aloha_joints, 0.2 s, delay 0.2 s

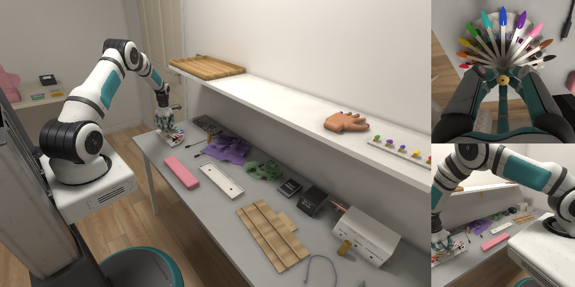R joints -39 56 75 0 49 -164, 568 406 89, 0 0 -100, -92 -39 0, 20, tips 0 -18 146, 17 -5 147, 10 14 147, -11 16 145, -17 -6 147. Torso joints 749. Base. Camera 17 -599 745, 58 59 -57, 73 -68 4
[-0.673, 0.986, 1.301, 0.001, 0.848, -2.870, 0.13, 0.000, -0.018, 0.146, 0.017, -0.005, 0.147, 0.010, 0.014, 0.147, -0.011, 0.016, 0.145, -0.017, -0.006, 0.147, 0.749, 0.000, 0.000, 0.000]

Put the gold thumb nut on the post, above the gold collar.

[-0.673, 0.999, 1.295, 0.001, 0.842, -2.869, 0.03, 0.000, -0.010, 0.142, 0.004, -0.001, 0.140, 0.004, 0.002, 0.140, -0.007, 0.010, 0.141, -0.004, -0.004, 0.140, 0.749, 0.000, 0.000, 0.000]
